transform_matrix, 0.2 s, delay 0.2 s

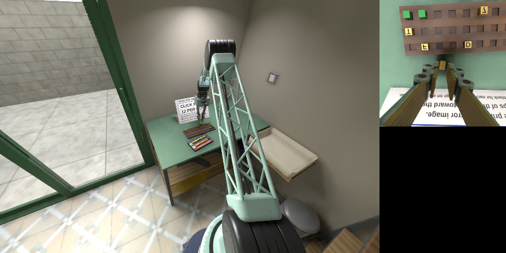R 900 -387 61, -1 0 -100, 21 98 0, 19. Base. Camera 56 171 804, 68 -35 -64, -46 -89 0
matrix: -0.978 0.207 -0.014 0.900 0.207 0.978 0.004 -0.387 0.015 0.001 -1.000 0.061; gripper: 0.019
base: 0.000 0.000 0.000

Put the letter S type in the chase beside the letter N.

matrix: -0.977 0.211 -0.001 0.899 0.211 0.977 -0.001 -0.387 0.001 -0.001 -1.000 0.048
